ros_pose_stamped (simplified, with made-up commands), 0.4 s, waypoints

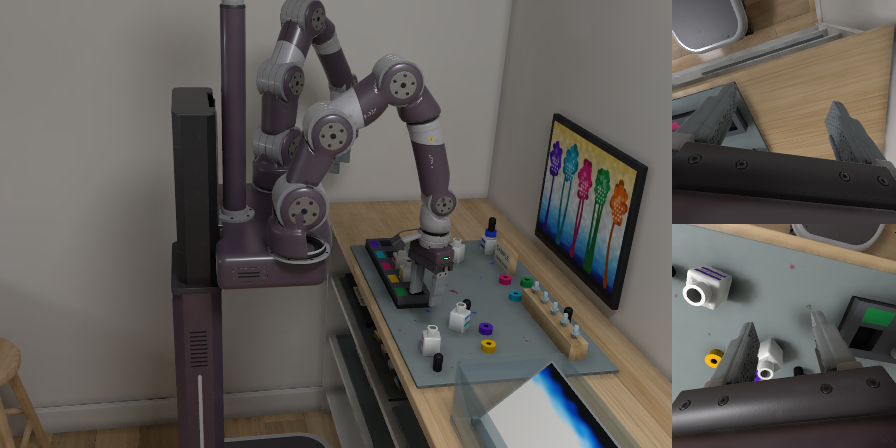R 344 -190 99, -4 -1 -100, -38 92 1, 56. L 256 386 204, 0 -1 -100, 45 89 -1, 94. Base. Camera -152 -1610 898, 18 90 -40, 98 -18 4
right_pose: {position: {x: 0.3436, y: -0.1901, z: 0.0989}, orientation: {x: 0.196, y: -0.980, z: 0.000, w: 0.022}}
right_gripper: {position: 0.0564}
left_pose: {position: {x: 0.2557, y: 0.3861, z: 0.2045}, orientation: {x: -0.234, y: -0.972, z: 0.004, w: 0.001}}
left_gripper: {position: 0.0940}
base: {forward: 0.0000, left: 0.0000, turn_left: 0.000}

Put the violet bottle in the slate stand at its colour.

right_pose: {position: {x: 0.3347, y: -0.2756, z: 0.0950}, orientation: {x: -0.066, y: -0.997, z: -0.003, w: 0.031}}
left_pose: {position: {x: 0.2557, y: 0.3854, z: 0.2048}, orientation: {x: -0.234, y: -0.972, z: 0.004, w: 0.002}}
